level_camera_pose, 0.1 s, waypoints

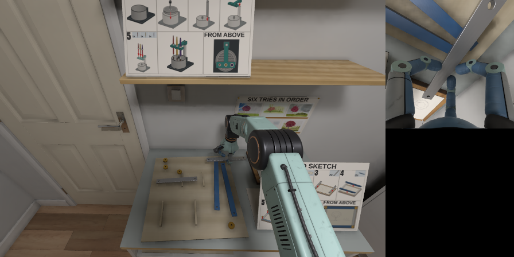R 189 698 603, 0 100 1, -4 -1 100, 25, tips 0 -24 133, 14 12 130, -14 12 130. Base. Camera 771, 0 63 78, 100 0 0
R547675401500600501496499600025t500500500i500500500m500500500 B500500500

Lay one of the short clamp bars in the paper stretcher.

R547675401500600500496500600010t500508496i497494497m503494497 B500483500
